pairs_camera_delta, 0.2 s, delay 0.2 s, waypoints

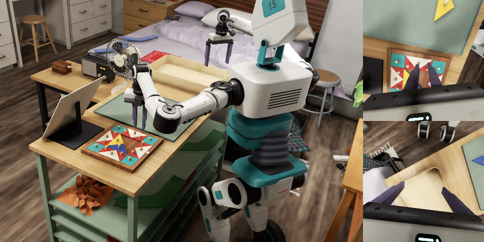R 200 -330 1950, -8 85 52, -89 18 -43, 128. L -187 19 1534, -9 85 52, 99 14 -7, 27. Base. Camera 1687, 8 -85 -52

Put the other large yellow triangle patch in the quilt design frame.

R: position x=+0 y=+1 z=+1 | L: position x=+70 y=-44 z=+90 rotation rx=-2.7 ry=+29.7 rz=+17.8 | base forward=+0 left=+0 turn_left=+0.0
